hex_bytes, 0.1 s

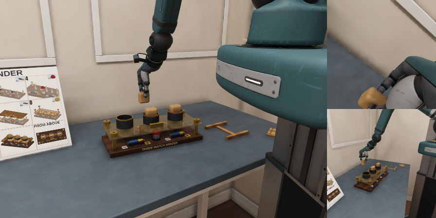R -79 228 919, -5 100 -2, -42 0 91, 13, tips 15 27 124, 15 64 125, 6 45 63. Base. Camera 385, 0 31 95, 100 -1 0

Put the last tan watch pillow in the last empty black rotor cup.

8F67537DC8057E5789FFF800800800800800800800800800800800800
